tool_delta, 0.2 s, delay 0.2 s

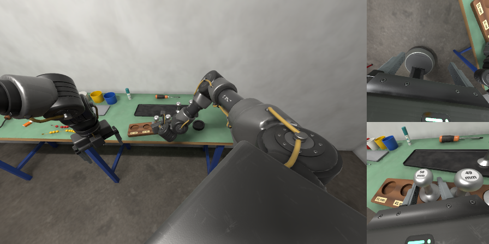R -164 609 600, -42 43 80, 89 1 46, 46. L -303 453 288, 0 100 0, 73 0 69, 110. Camera 662, 0 71 70, 100 0 0

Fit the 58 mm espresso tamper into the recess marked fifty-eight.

R502500467500500500500 L500500500
